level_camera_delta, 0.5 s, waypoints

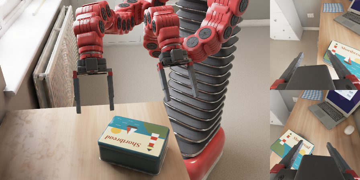R -109 441 592, 10 74 -66, -99 0 -15, 80. L 143 440 657, 19 70 -69, -96 0 -27, 80. Camera 622, 0 54 84, 100 0 0

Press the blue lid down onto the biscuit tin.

done
